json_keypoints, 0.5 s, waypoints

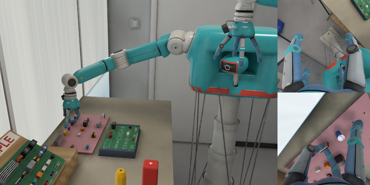R 167 -789 885, 7 2 -100, -9 100 1, 3, tips 0 -7 123, 89 0 115, 0 9 123, -90 0 114. L 349 -56 1304, 0 0 -100, 0 -100 0, 126, tips 0 73 123, 73 0 123, 0 -73 123, -73 0 123. Base. Camera 1305 -226 1512, -92 -17 -35, -19 98 2
{"right": {"points": [158.5, -791.3, 1004.6, 168.1, -800.7, 884.8, 166.0, -778.1, 885.0], "thumb": [0.0, -7.3, 123.2], "index": [89.0, 0.0, 114.6], "middle": [0.0, 8.8, 123.0], "ring": [-89.7, 0.0, 114.2]}, "left": {"points": [349.5, -56.1, 1423.9, 349.4, -129.2, 1303.9, 349.3, 16.9, 1303.9], "thumb": [0.0, 72.7, 123.1], "index": [72.8, 0.0, 123.1], "middle": [0.0, -72.8, 123.1], "ring": [-72.8, 0.0, 123.1]}, "base": [0.0, 0.0, 0.000]}

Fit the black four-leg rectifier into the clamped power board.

{"right": {"points": [188.4, -742.1, 1052.9, 198.0, -750.3, 933.1, 196.1, -730.4, 933.3], "thumb": [0.0, -5.0, 122.0], "index": [92.1, 0.0, 111.6], "middle": [0.0, 4.6, 121.0], "ring": [-88.2, 0.0, 114.9]}, "left": {"points": [349.5, -56.1, 1423.9, 349.5, -129.1, 1303.9, 349.4, 17.0, 1303.9]}, "base": [0.1, 0.0, 0.000]}
